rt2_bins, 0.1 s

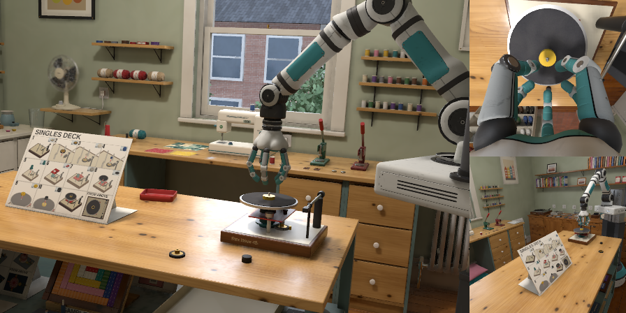R 566 179 198, -1 0 -100, -92 39 1, 52, tips 0 -34 146, 32 -10 146, 20 27 147, -20 27 147, -32 -10 146. Base. Camera -570 1277 538, 75 -63 -17, -64 -77 5

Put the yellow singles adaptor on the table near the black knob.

0 130 125 121 128 128 128 171 128 128 128 128 128 128 128 128 128 128 128 128 128 128 128 128 128 128
